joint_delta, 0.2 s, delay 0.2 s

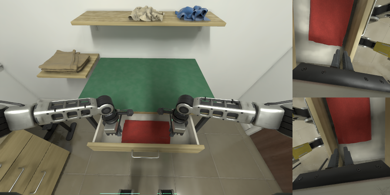R joints 56 40 -91 104 67 -72 -21, 339 -130 804, -13 10 -99, 99 -6 -14, 17. L joints 55 42 -91 104 67 -71 -26, 339 140 801, -12 -10 -99, -99 1 12, 11. Torso joints 480. Base. Head 0 50. Camera 117 0 1349, 64 0 -77, 0 -100 0

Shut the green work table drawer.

R523584533616470480603504 L488587501639404529564497 B500500500
